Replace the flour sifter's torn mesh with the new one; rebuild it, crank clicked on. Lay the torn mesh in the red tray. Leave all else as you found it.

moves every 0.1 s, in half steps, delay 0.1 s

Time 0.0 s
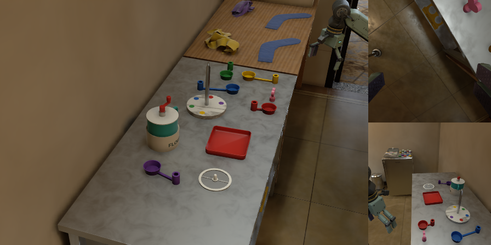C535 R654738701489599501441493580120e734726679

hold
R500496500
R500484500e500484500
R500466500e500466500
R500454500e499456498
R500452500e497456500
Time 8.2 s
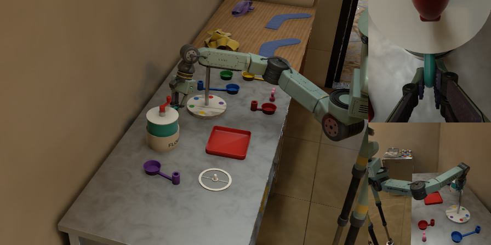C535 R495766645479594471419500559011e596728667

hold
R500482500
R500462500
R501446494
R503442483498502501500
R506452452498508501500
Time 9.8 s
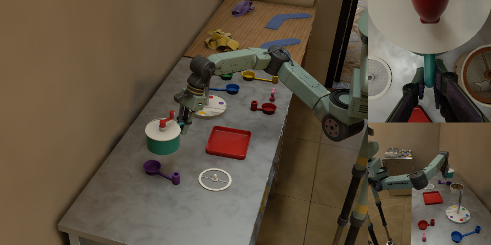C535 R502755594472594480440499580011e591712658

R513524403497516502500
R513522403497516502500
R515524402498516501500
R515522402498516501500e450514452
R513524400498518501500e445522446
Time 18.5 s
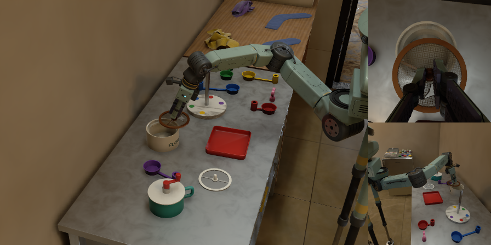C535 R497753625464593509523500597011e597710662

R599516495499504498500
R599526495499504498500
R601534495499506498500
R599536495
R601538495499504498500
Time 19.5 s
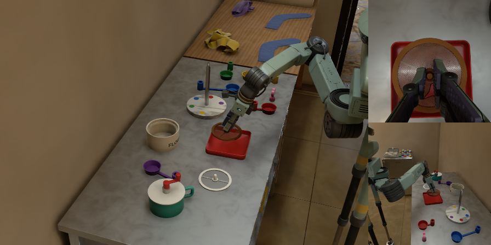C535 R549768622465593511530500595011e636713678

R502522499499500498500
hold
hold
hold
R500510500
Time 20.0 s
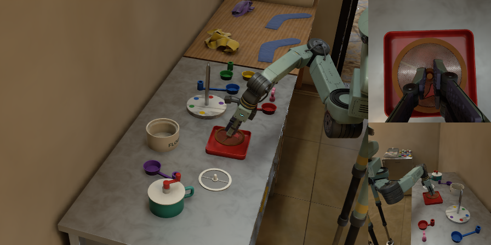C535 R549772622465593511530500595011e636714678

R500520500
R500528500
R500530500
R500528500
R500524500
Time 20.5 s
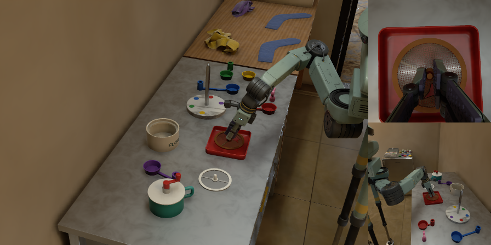C535 R549778622465593511530500595011e635717679

R500516500
R500510500
hold
hold
R500500500500500500513
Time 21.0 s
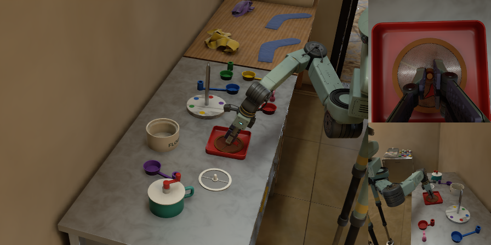C535 R549781622465593511530500595011e634718679

hold
hold
hold
hold
hold
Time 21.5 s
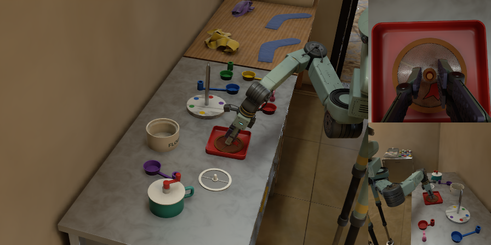C535 R549781622465593511530500595024e634718679

R500482500500500500507
R499464498500500500516
R497454492500498500500
R493450480499494498500
R483460448499486498500
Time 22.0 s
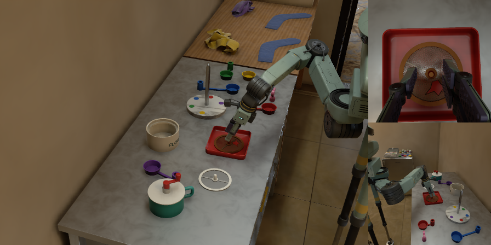C535 R549774621465593511529500596040e635715678

R473474419500478497500
R467484404500474497500
R467484401499474498500e408494469
R470484404499474498500e413496466
R469484402498472497500
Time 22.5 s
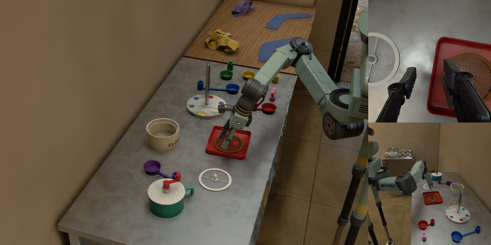C535 R541767596466594503506499600040e611710670

R469484402498472497500
R469486407499474498500
R471492413499476498500
R476500424499478498500
R484514453
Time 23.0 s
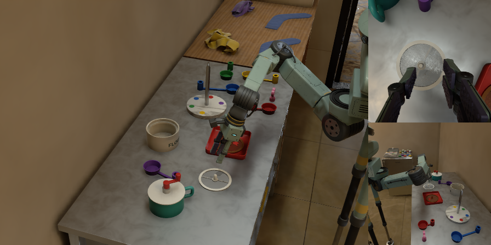C535 R533764571470595494482500598040e591708656

R494524485500496500500
R499518498
hold
hold
R501500502
hold
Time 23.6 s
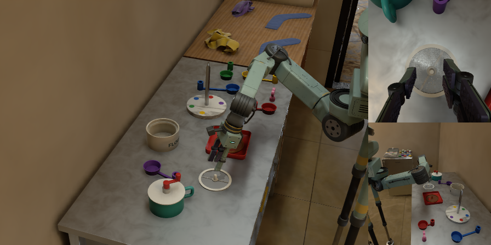C535 R532767569470595494480500598040e588709655

hold
R500520503498500501496
R498540504498500501489
R499554506
R500558503501502502491
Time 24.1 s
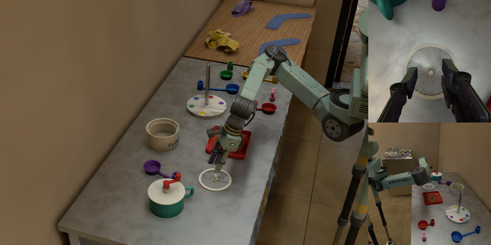C535 R532773570469595493480501598029e588713656

R501548502
R500534500
R500518500
hold
hold
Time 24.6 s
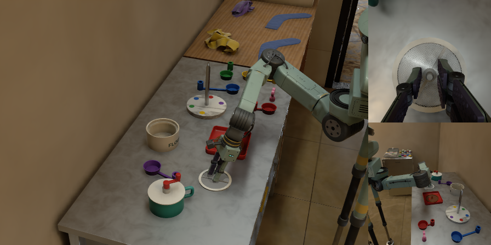C535 R532783570469595494481500598024e587716656

R500500500500500500476
hold
hold
hold
hold
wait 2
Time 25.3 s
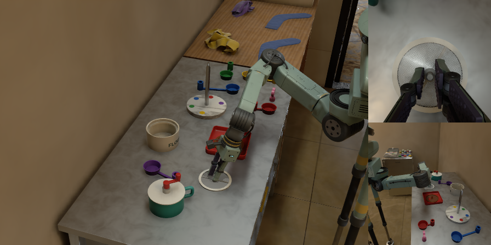C535 R532783570469595494481500598012e587716656

hold
hold
hold
hold
hold
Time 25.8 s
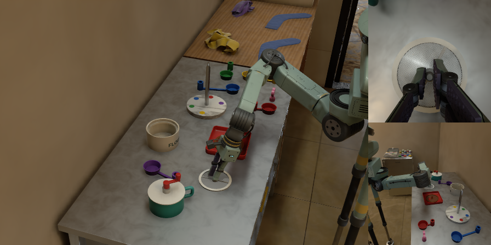C535 R532783570469595494481500598011e587716656

R500480500
R497460502
R487442516500502500500
R473430531500506500500
R462422544500510500500
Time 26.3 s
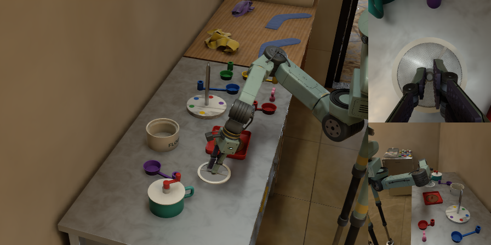C535 R529771573468595494483500599011e590711657

R453422552500512500500e515486504
R450422554500512500500e501510504
R450420557500514500500e496508501
R451424556502514499500
R451430556503514500500
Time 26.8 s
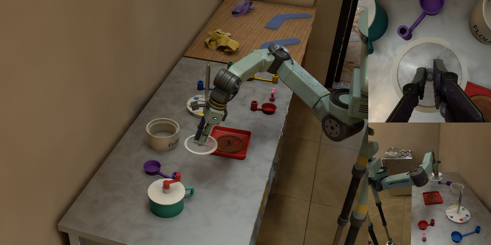C535 R516750588469595498495501600011e591709658

R448442558501512502500
R446462559501512502500
R441484566500514500500
R441506566500514500500
R440528568501512502500
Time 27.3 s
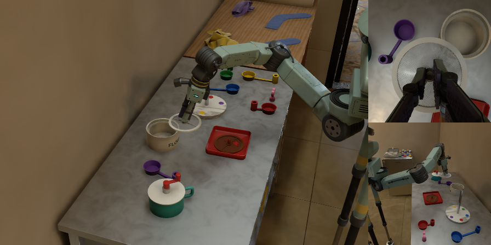C535 R501741605470595502507501600011e590707655

R437542571501512502500
R435550572501514502500
R437554571501512502500
R448556555501510502500
R464556540501508502500
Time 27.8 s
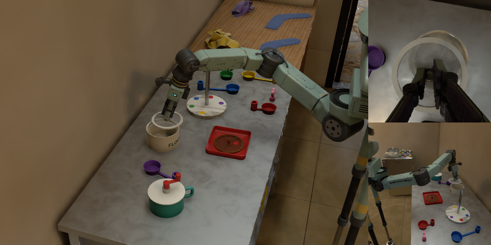C535 R484754623470595505518500598011e585715654

R480552521
R495540506
R500522500
R502506499
hold
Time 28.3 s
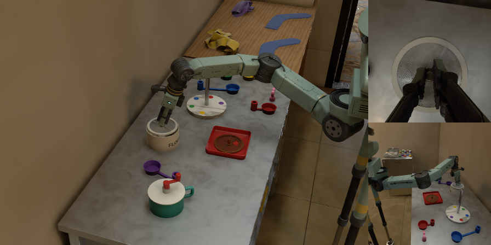C535 R482763626469595506520500598011e584719655

hold
R500500500
R500502500
R500506500
R500510500501502502500
R500512500
R500512500
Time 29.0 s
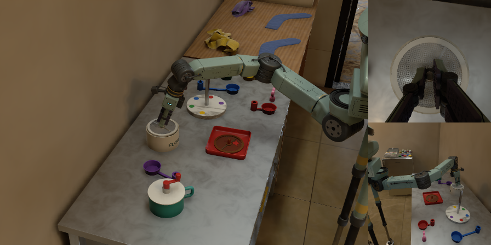C535 R482764626469595507521500598011e584719655

R500512500
R500512500
R500510500
R500506500
hold
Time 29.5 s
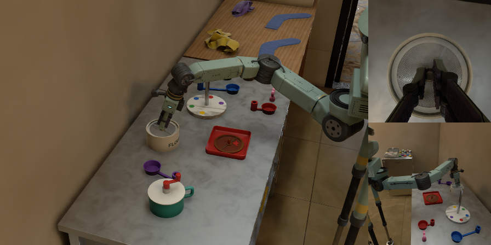C535 R482767626469595507521500598011e584721656

hold
R500500500500500500513
hold
hold
hold
hold
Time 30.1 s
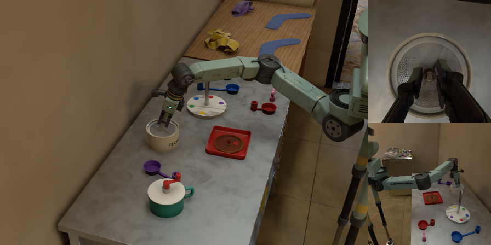C535 R482767626469595507521500598024e584721656

hold
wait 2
R500482500500500500509
R502464496500498500516
R507450478500494500500
R514448456498490501500
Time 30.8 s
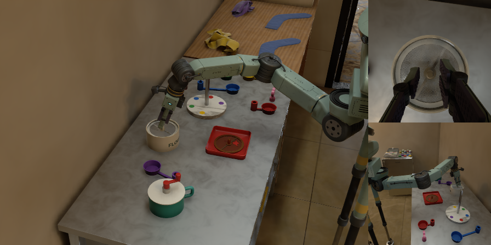C535 R482762625469595507520500598033e584719655

R523462428498486501500
R532480407500482500500e493492490
R534492398500480500500
R534498398498480501500
R536500394498480501500
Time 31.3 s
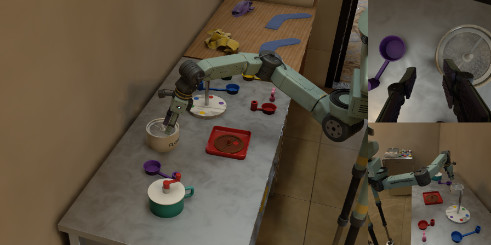C535 R490755603467594501505500600040e583715653

R535500393500478500500
R534500396500478500500
R536500394498480501500
R536500394498480501500
R536500397498480501500
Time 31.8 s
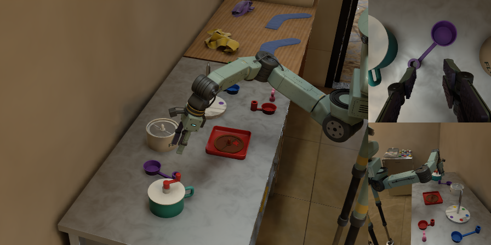C535 R501755571466594494483500599040e577713645

R534500396498480501500
R533500401500480500500
R530500413500482500500
R522500434498486501500
R512500465498492501500
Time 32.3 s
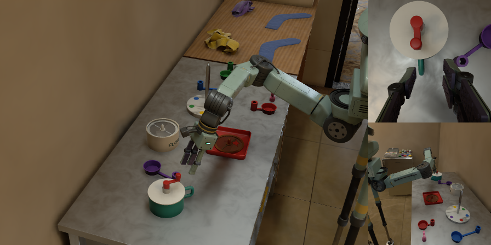C535 R509755548467594489468500595040e571711635

hold
R500500500
hold
R500504500500500500497
R498520501
R498538501500500500495
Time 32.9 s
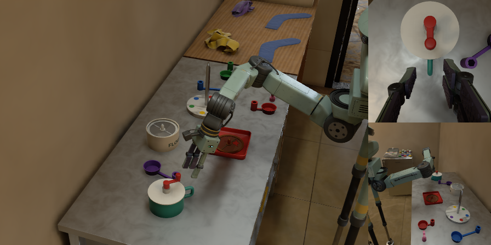C535 R510755545467594487466500594039e570711633

R499558498
R499568498500500500496e492536506
R500566500e492538506
R500560500500500500495
R500554500
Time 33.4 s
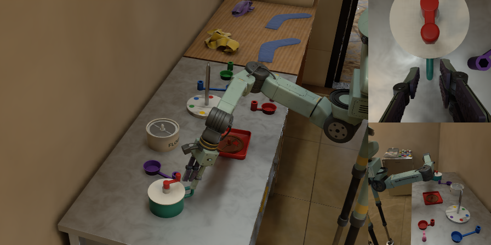C535 R509772545467594488466500594029e568720635

R500548500500500500497
R500540500
R500532500
R500516500
hold
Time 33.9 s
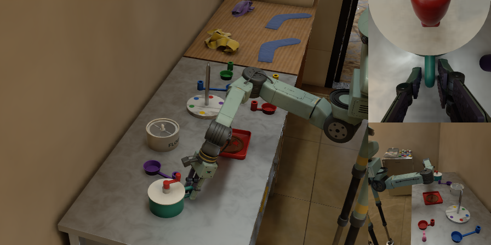C535 R509782545467594488466500594024e568724635

R501500502
R500500500500500500476
R500500500
hold
hold
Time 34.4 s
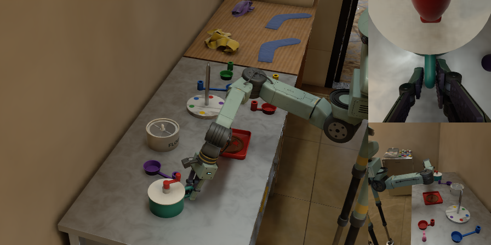C535 R509783545467594488466500594012e568725635

hold
hold
hold
hold
hold
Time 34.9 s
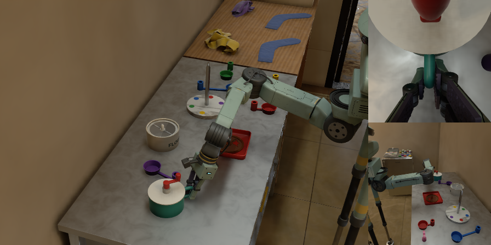C535 R509783545467594488466500594011e568725635

hold
R500482500
R498462501
R500446510501498502500
R497436524500494503500
R492434552498490501500
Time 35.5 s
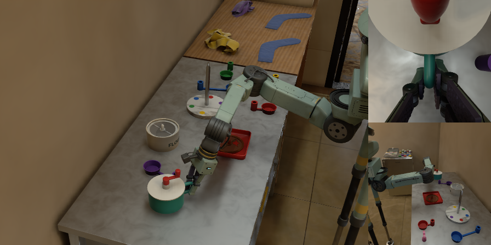C535 R509776546468594488465500594011e568721635

R488440577498486501500
R488442591500484503500
R489448588501484502500
R487454590500484500500
R486464595500482500500
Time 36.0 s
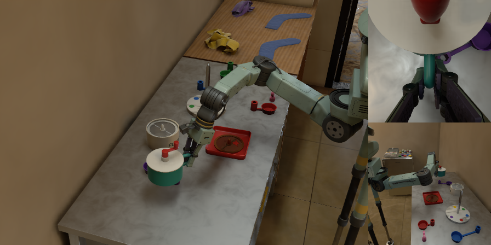C535 R507760566469594483453500588011e578718648

R485474598501482502500
R485482598501484502500
R485490601498484501500
R486496602498484501500
R487498607501484502500
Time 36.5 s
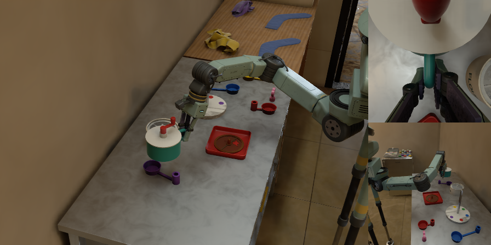C535 R502754593472594478439500579011e588721659

R486498605501484502500
R486498605501484502500
R484500606500482503500
R486500605500482503500
R486500602501484502500
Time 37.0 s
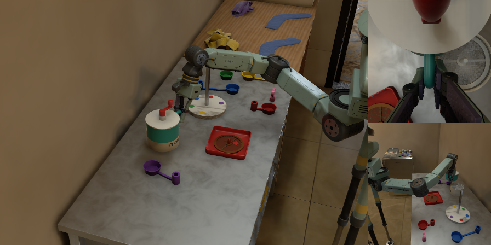C535 R498754625476593473425500567011e595726665

R486502595501486502500
R488508584500486500500
R492520552
R496528515501498502500
R500520500
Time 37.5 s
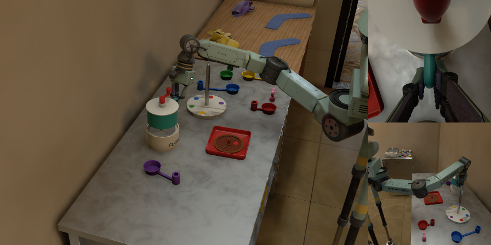C535 R495756645480593471419501558011e593728665

R500504497
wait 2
R500498500498500501500
R502500499
R503504500497502502500
R503508500
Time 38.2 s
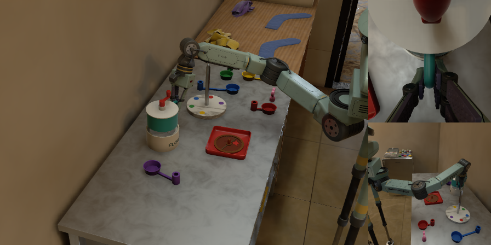C535 R495759645479594471419500558011e594729665

R500508500
R499510498
R500510500
R501510502
R500508500
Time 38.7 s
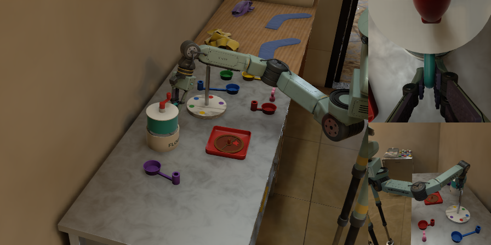C535 R495762645479593471419500559011e595731666

R500510500
R500510500
R502510499
R502510499
R500508500
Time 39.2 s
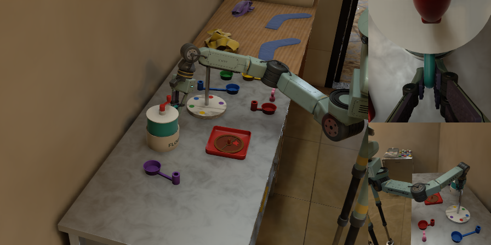C535 R495765645479593471419500559011e595733667

R500506500
hold
hold
R500502500502500499513
hold
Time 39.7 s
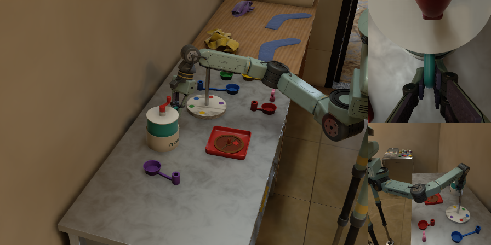C535 R495766645478593470419500559011e596733667

hold
hold
R500494500500498500505
R501478502
R503460500500500500510
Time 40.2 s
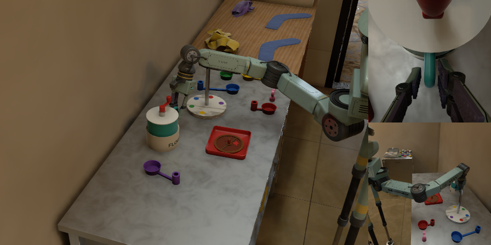C535 R495765645479593471419500558029e595732667

R506444501
R510434498500500500520
R524432488
R538432478500500500530e520476508
R552434466
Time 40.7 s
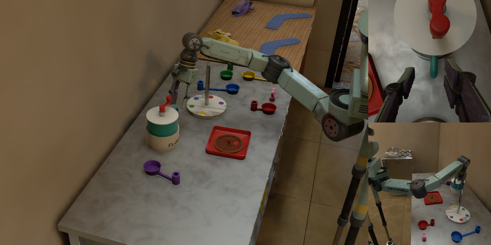C535 R498751644479593471419500558048e596725666

R559436459500500500533
R563436454
R560440456499500498526
R551452465
R536464475
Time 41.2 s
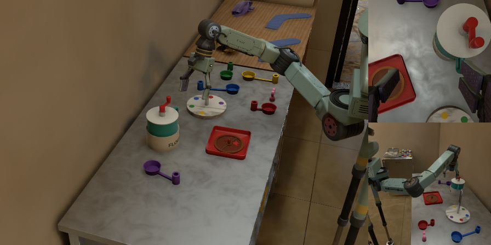C535 R515732632478593471419499559096e606717670

R518482487
hold
hold
hold
hold
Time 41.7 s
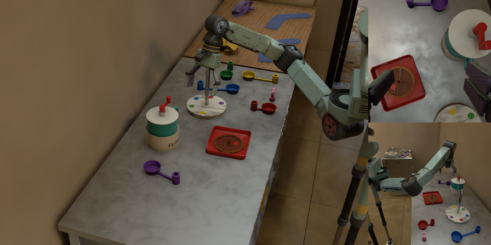C535 R519729630479593471419500559100e607716670

hold
hold
hold
hold
hold
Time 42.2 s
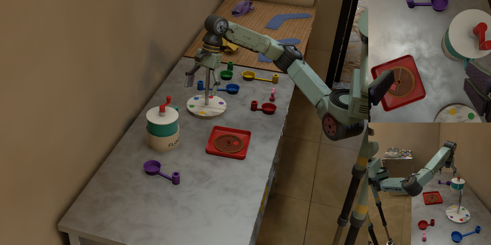C535 R519729630479593471419500558100e607716670

hold
hold
hold
hold
hold
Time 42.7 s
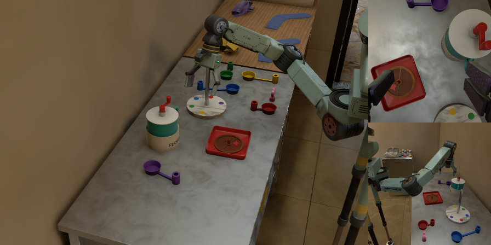C535 R519729630479593471419500558100e607716670

done
